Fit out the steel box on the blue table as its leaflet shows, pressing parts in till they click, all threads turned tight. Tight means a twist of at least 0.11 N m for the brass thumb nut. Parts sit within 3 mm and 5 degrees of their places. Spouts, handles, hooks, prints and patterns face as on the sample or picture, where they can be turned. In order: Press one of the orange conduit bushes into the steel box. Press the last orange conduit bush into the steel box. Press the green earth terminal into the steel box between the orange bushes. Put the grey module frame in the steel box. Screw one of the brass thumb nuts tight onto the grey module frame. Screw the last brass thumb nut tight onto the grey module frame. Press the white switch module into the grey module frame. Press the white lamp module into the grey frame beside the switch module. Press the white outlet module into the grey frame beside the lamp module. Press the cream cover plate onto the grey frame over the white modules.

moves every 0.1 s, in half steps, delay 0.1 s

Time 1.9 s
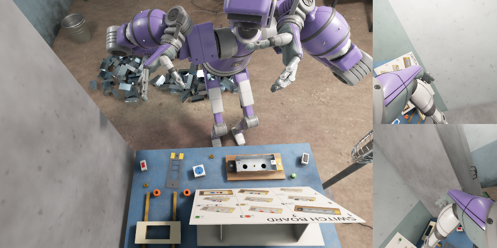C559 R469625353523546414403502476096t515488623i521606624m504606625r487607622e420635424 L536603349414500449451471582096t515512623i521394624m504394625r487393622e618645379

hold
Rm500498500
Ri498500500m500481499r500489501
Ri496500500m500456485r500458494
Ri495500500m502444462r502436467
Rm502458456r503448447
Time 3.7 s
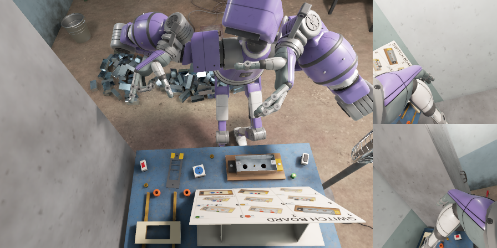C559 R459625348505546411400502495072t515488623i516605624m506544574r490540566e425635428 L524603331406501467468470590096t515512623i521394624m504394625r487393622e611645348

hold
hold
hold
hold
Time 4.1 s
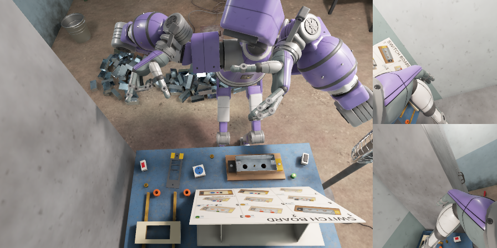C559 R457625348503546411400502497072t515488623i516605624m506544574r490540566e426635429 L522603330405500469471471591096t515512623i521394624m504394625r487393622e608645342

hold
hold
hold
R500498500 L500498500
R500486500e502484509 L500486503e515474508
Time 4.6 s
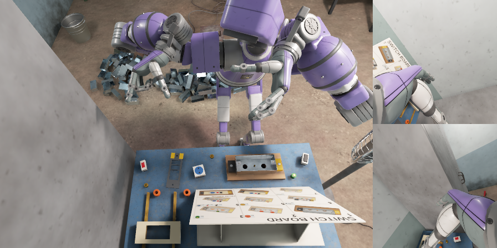C559 R457625348503546411400502497072t515488623i516605624m506544574r490540566e425635429 L522603330405500469470471591096t515512623i521394624m504394625r487393622e608645342

R500468503e505464515 L500468503e525446513
R501454504e507448520 L503454503e524436516
R501450502e508442522 L501450502e519438516
R500454500e508446519 L500454500500500500500e515444514
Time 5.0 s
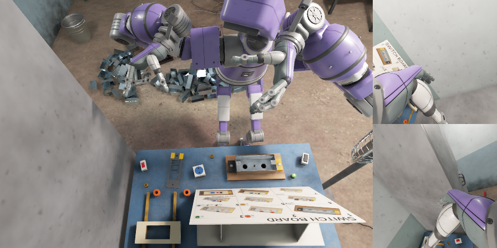C559 R457617349503546411400502497072t515488623i516605624m506544574r490540566e427628432 L522595331405500469470471591096t515512623i521394624m504394625r487393622e612636344

R499464498e505454515 L500464497e515454511
R500480497e499464508 L499482496e516468510
R500496497e498482504 L500498494
hold
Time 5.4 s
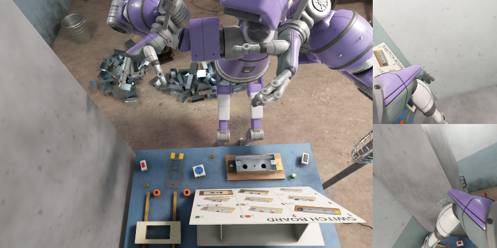C559 R457611348503546411400502497072t515488623i516605624m506544574r490540566e428617435 L522589330405500469471471591096t515512623i521394624m504394625r487393622e615626347

hold
hold
hold
R490512498499504480500t500505501i500495501e498510507 L494506505502504499500
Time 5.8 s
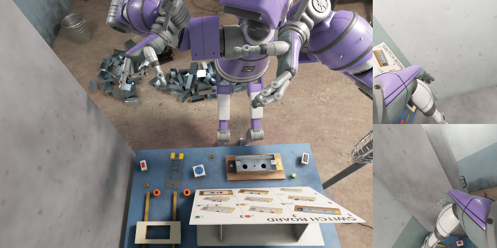C559 R457611348503546411400502497072t515488623i516605624m506544574r490540566e428617435 L522589330405500469471471591096t515512623i521394624m504394625r487393622e616626347

R480528496497508460500t500511501i499489501e491528505 L482516510503512495500
R476538494498510449500t500512501i500489501e488536505 L465532517505524488500
R477544491499510443500t500513500i500487500e485548497 L450548525507534484500
R483550486499510443500t500512500i500487500e484554490 L440562531508542482500
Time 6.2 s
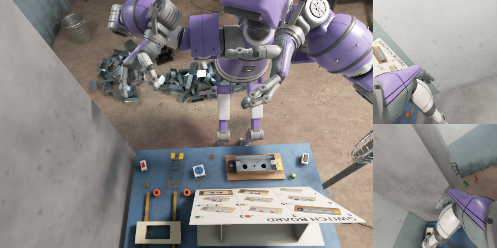C559 R454617347511543410405531503055t515499624i515594625m506544574r490540566e426622436 L517595333402507481480469593096t515512623i521394624m504394625r487393622e615628346

R487556482500510442500t500513500i500487500e491542502 L435566538510548481500
R493560480501512443500t500503500i500497500 L438562545511552485500
R496562480501512443500t500513499i500489499m500500499r500500499 L443558557511554491500
R502564477503512445500t500501500i500498500m501500500r501500500 L451552563509556495500
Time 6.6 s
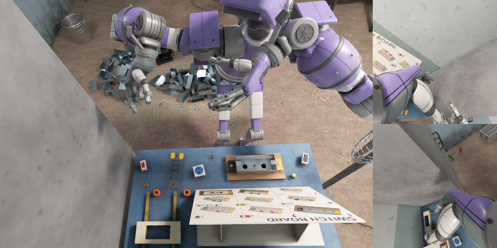C559 R452629343521535409427568509038t515510624i515582625m506544574r490540566e424630437 L503609343403519518510463592096t515512623i521394624m504394625r487393622e610636344

R506568476501512443500t500503500i500496500r500500501 L456546569511558498500e483536496
R509568477501512443500t500504500i500495500r500500501 L466536568514556507500e494526500
R513564478501514443500t501521496i502478496m500500498r500500498 L479528568515552514500e500536500
R517564480503514445500t500501500i500499500m499500500r500500499 L492520567516550518500e486562502
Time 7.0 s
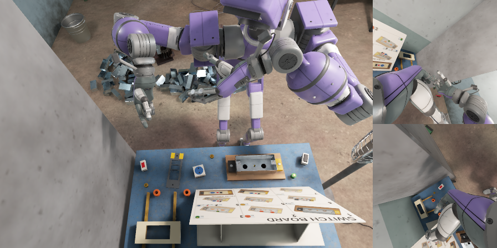C559 R453643338526526407463592515027t515517624i515574625m507544574r490540566e425632442 L495618359419514557547456577096t515512623i521394624m504394625r487393622e606644343

R520564480504516444500t500496501i500507501 L501514565520550523500e475584505
R520558480503516445500t499490502i499513502r500500501 L517506557522546529500e478598514
R521556482503516445500 L536504548523540533500e478618527
R523550483503518445500 L562508539524534534500e491630542
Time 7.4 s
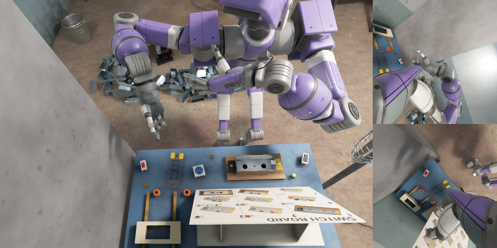C559 R458656333523517404506598519028t515517625i515576625m506543574r490540566e425633443 L498619374443490582577459549096t515512623i521394624m504394625r487393622e602661344

R523546483503520445500 L582516527527528535500
R523542483501520446500 L595528516526518533500
R520536483503520448500 L600540506523510527500
R518534482501522446500 L601552501523502520500
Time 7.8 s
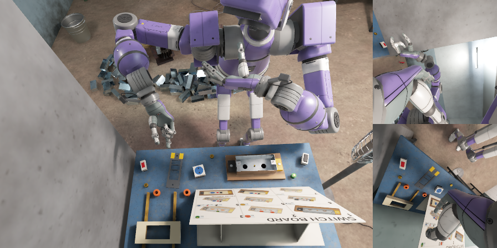C559 R462666329514510402547587516029t515517625i515577625m506543574r490540566e425634443 L517622379463463585592474528096t515512623i521394624m504394625r487393622e604688355

R516528481501524449500 L594560496520494517500
R511522480501524449500 L588568493521488516500
R507520478498526449500 L584576491526482515500
R502516477498528452500 L577582489529476512500
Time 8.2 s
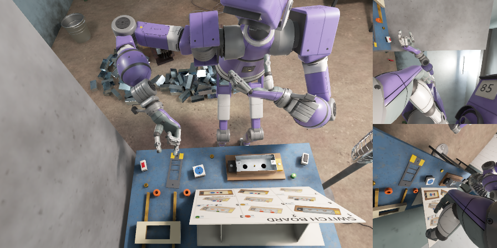C559 R464671324500508400579561505029t515517625i515577625m506543574r490540566e424636440 L537635377464444575593481531096t515512623i521394624m504394625r487393622e619708380

R499514477498528452500 L575586489529472509500
R493512474498532452500 L573590493531468508500
R488510471496532453500e496476461 L570590495532466507500
R482510470496534453500e496494461 L568592499534462505500
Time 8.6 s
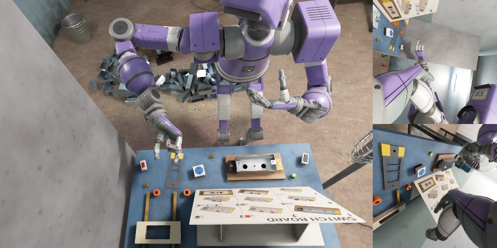C559 R463675319480511403595528484029t515517625i515577625m506543574r490540566e423635435 L553653374454426550586479547096t515512623i521394624m504394625r487393622e630715417

R478508471496536456500 L565592505534462503500
R472510471496538459500 L566590512533460498500
R470512471496540459500 L567590519534460494500
R468512472499542459500 L567588529533460490500
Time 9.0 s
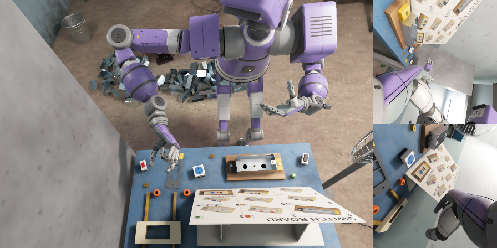C559 R457677313459519411591496458029t515517625i515577625m506543574r490540566e422636427 L567672374445418515569465564096t515512623i521394624m504394625r487393622e630708452

R471516475500542460500 L567582535531462490500
R472520477501542462500 L565578542528464487500e467418594
R472522477501544462500 L561572543527468485500
R476524478504546462500 L544552533522476489500
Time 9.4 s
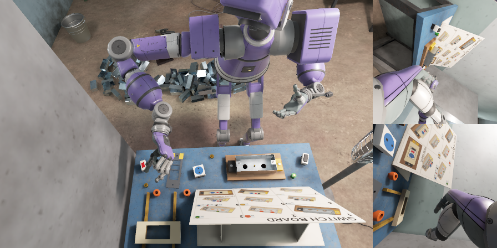C559 R449681308441534427568472432029t515517625i515577625m506543574r490540566e421643419 L581689381438424480545445570096t515512623i521394624m504394625r487393622e623691477

R483528483508546464500 L527532519513486494500
R492530488513544465500 L512516508506494498500
R501532492514542464500 L507510505503496497500
R507528496515538466500 L505506503
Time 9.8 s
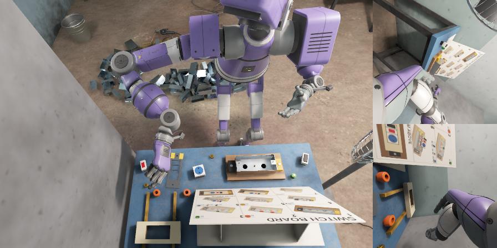C559 R446689306433556451533464413029t515517625i515577625m506543574r490540566e423652409 L586695384437429467536437569096t515512623i521394624m504394625r487393622e619682485

R511526498516532470500 L505506503502498499500
R510516499513520481500
hold
hold
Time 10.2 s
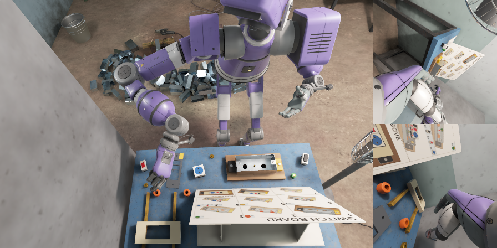C559 R448694306437572470509469405029t515517625i515577625m506543574r490540566e425658400 L587696385437430466534436569096t515512623i521394624m504394625r487393622e618681486

hold
hold
R498494494504504489500
R495490491510510478500
R492490488515514469500
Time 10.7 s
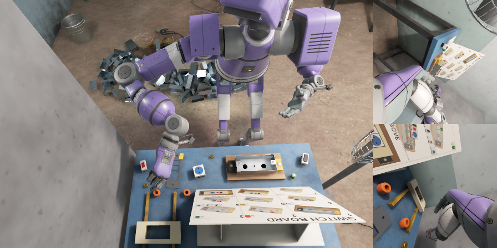C559 R448693306439574472507470405029t515517625i515577625m506543574r490540566e426658400 L587696385437430466534436569096t515512623i521394624m504394625r487393622e618681486

R491498487517516462500
R491504487519518457500e503490485
R491512487518518456500
R490524485516518457500
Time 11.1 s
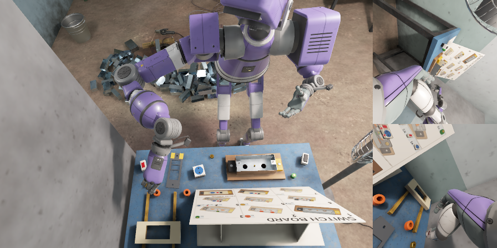C559 R447693304459590488489482402029t515517625i515577625m506543574r490540566e426657396 L587696385437430466534436569096t515512623i521394624m504394625r487393622e618681486

R490536488516516460500
R493542492511510472500
R496542495505506485500
R499528498502504493500
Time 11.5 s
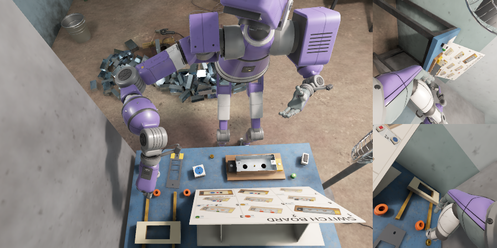C559 R446701302485599502475498403029t515517625i515577625m506543574r490540566e428658393 L587696385437430466534436569096t515512623i521394624m504394625r487393622e618681486

hold
R500500500
hold
hold
R499518498
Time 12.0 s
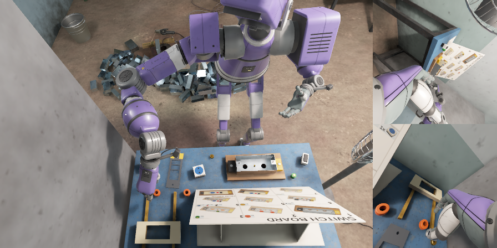C559 R446704302488599503474500404029t515517625i515577625m506543574r490540566e428659393 L587696385437430466534436569096t515512623i521394624m504394625r487393622e618681486

R499536498
R500542500500498500500
R500540500
R500532500
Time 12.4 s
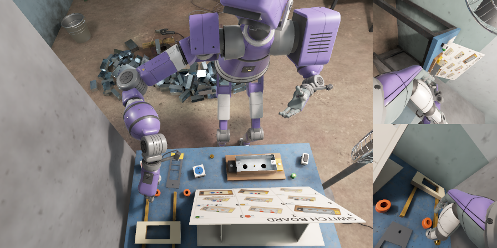C559 R446710301488599503474500403029t515517625i515577625m506543574r490540566e428661393 L587696385437430466534436569096t515512623i521394624m504394625r487393622e618681486

R500522500
R500510500
hold
hold
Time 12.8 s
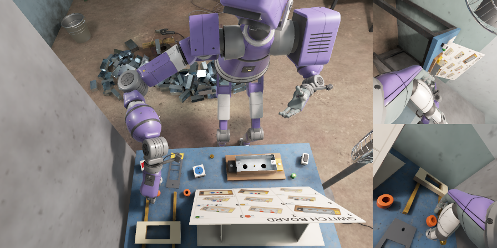C559 R446715301488599503475500403029t515517625i515577625m506543574r490540566e428663394 L587696385437430466534436569096t515512623i521394624m504394625r487393622e618681486

hold
Rt500507500i500495500
hold
R501500502t500507500
Rt500505500i499495500
Rt500505500
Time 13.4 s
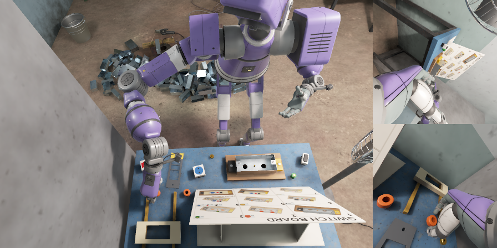C559 R446715301488599503475500403020t515523625i516573625m506543574r490540566e428663394 L587696385437430466534436569096t515512623i521394624m504394625r487393622e618681486

Rt500505500i500495500
Rt500505500i500495500
Rt500505500i500495500
Rt500500499i500499500
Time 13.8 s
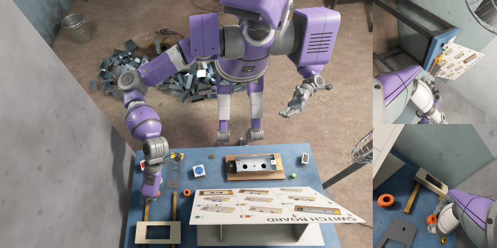C559 R446715302488599503474500403012t515529625i515568626m506543574r490540566e428663394 L587696385437430466534436569096t515512623i521394624m504394625r487393622e618681486

Rt500507498i501492498m500500499r500500499
Rt501515495i502485495m500500497r500500497
Rt502520493i503480493
Rm500500497r500500497
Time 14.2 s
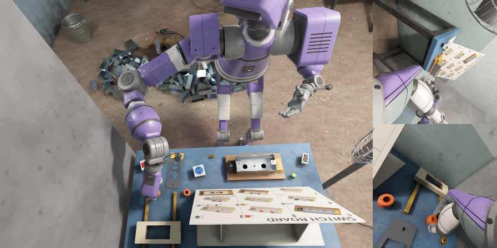C559 R446715302488599503474500403010t515530624i515566625m506543573r490540565e428663394 L587696385437430466534436569096t515512623i521394624m504394625r487393622e618681486

Rm500500497r500500497
Rm500500497
Rm500500497r500500497
hold
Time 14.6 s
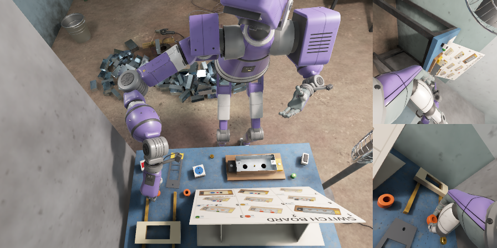C559 R446715302488599503474500403009t515531624i515566625m506544568r490540561e428663394 L587696385437430466534436569096t515512623i521394624m504394625r487393622e618681486

Rm500500497r500501497
hold
Rt501518494m500500497r500501498
R507488502497498503500
R518464506490494506500m500501498r499501499
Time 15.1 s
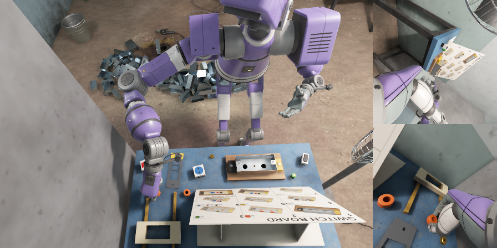C559 R446715302488599503475500403009t515531624i515566625m506544564r490541557e428663394 L587696385437430466534436569096t515512623i521394624m504394625r487393622e618681486

R535450513479486510500
R557450520468478515500
R571460524460472518500
R576470527460470518500
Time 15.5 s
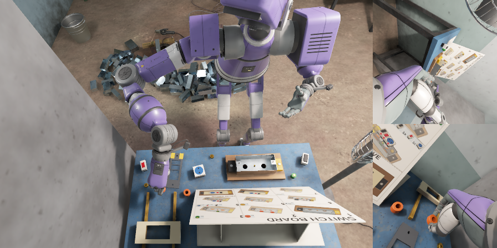C559 R455705304480596482488480403009t515531624i515566625m506545563r489542556e426660399 L587696385437430466534436569096t515512623i521394624m504394625r487393622e618681486

R582476527460468518500
R587480528462466517500
R591484530466464516500
R597486530472462513500e503512500
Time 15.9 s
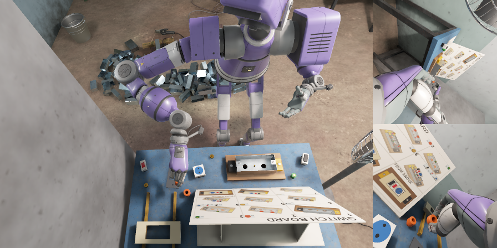C559 R473699309476583451515453413009t515531624i515566625m506545563r489542556e425659404 L587696385437430466534436569096t515512623i521394624m504394625r487393622e618682486

R594488527482462513500e505512490
R596490526491460511500
R595492524504462507500
R597490524515460508500
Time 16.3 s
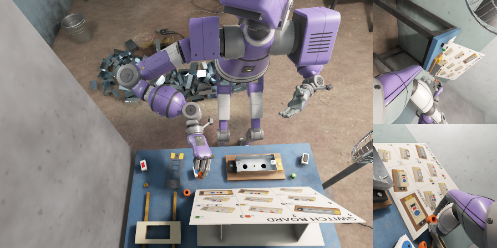C559 R494697315486575436542446427009t515531624i515566625m506545563r489542556e426663403 L587696385437430466534436569096t515512623i521394624m504394625r487393622e618681486

R595490521526462509500
R591492517533464508500
R585496516539466509500e533494419
R580496516542466509500
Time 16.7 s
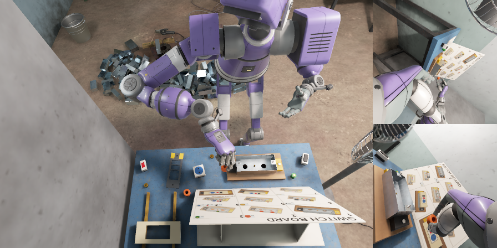C559 R515695319496586450565464433009t515531624i515566625m506545563r489542556e430666392 L587696385437430466534436569096t515512623i521394624m504394625r487393622e618681486

R576498514543468510500
R574500513544470512500
R563502512539474511500
R549502511530480511500
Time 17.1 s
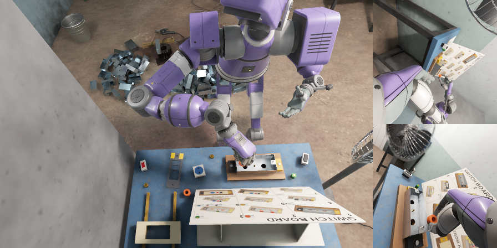C559 R531695323497598478581490443009t515531624i515566625m506545563r489542556e441663373 L587696385437430466534436569096t515512623i521394624m504394625r487393622e618682486

R531504508519488507500
hold
hold
hold
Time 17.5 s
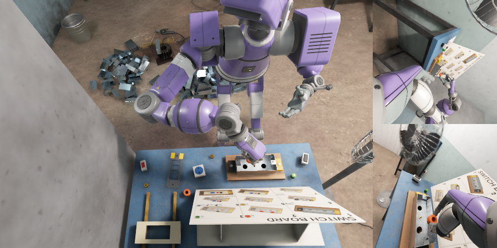C559 R536696325493599489586500449009t515531624i515566625m506545563r489542556e448662364 L587696385437430466534436569096t515512623i521394624m504394625r487393622e618682486

hold
hold
R499522498500500497500t503529489i505471488
R496544498t504538482i507462481
R493554498t505539481i508462480r500501500
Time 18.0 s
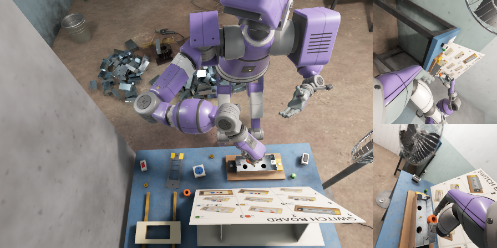C559 R536698325494599489586499448009t515531624i515565625m506545563r489542556e448663365 L587696385437430466534436569096t515512623i521394624m504394625r487393622e618682486

R493550501499500498500t505539480i508461479
R490540501
R489530499r500500499e490504513
R492526499
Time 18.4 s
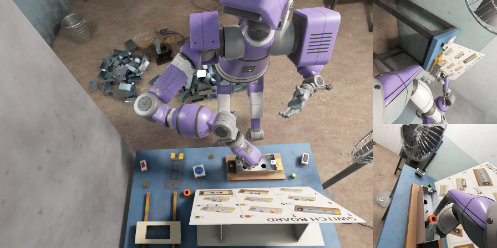C559 R534708325495599489586498448008t516532624i515565625m506545563r489543556e446668369 L587696385437430466534436569096t515512623i521394624m504394625r487393622e618682486

R494522500 L500500500
R498512501
R500504500
hold
